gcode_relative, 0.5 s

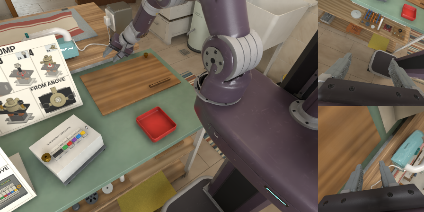R 139 -728 926, 41 -51 -76, 72 -32 61, 42. L 314 208 1030, 9 -63 -77, -98 -20 6, 94. Base. Camera 430 30 1489, -41 -52 -75, -82 57 5

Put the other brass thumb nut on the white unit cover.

T1 G91 G1 X-89.2 Y-20.8 Z-7.9 A5.2 B17.5 C3.6 S41.7
T2 G91 G1 X-0.2 Y-0.3 Z0.1
